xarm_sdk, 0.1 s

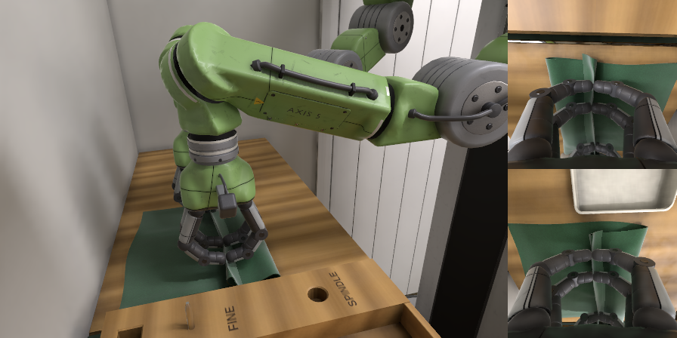R 537 -1 22, 0 0 -100, -100 0 0, 0, tips 18 -7 131, 18 7 131, -18 7 131, -18 -6 131. L 528 140 22, 0 0 -100, 100 0 0, 0, tips 18 8 130, 18 -7 131, -18 -8 130, -18 6 131. Base. Camera 554 516 314, -18 -90 -40, -98 22 -5
right.set_servo_cartesian([536.9, -0.5, 21.7, 179.9, -0.1, -89.8])
right.set_gripper_position(0)
right.move_thumb(18.4, -7.3, 130.5)
right.move_index(18.4, 6.9, 130.7)
right.move_middle(-18.4, 7.4, 130.7)
right.move_ring(-18.4, -6.1, 131.0)
left.set_servo_cartesian([527.6, 139.6, 22.0, -179.9, 0.1, 90.2])
left.set_gripper_position(0)
left.move_thumb(18.4, 7.9, 130.3)
left.move_index(18.4, -7.0, 130.8)
left.move_middle(-18.4, -7.7, 130.4)
left.move_ring(-18.4, 6.1, 130.6)
base.move(0.0, 0.0, 0.0)

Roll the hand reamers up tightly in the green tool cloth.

right.set_servo_cartesian([536.7, -0.6, 21.8, 180.0, -0.1, -89.8])
right.set_gripper_position(70)
right.move_thumb(18.4, -17.3, 130.5)
right.move_index(18.4, 16.9, 129.7)
right.move_middle(-18.4, 17.4, 129.7)
right.move_ring(-18.4, -17.1, 130.0)
left.set_servo_cartesian([527.4, 139.7, 22.1, -179.9, 0.1, 90.2])
left.set_gripper_position(72)
left.move_thumb(18.4, 17.9, 131.3)
left.move_index(18.4, -17.0, 130.8)
left.move_middle(-18.4, -16.7, 130.4)
left.move_ring(-18.4, 17.0, 130.6)
base.move(0.1, 0.1, 0.0)
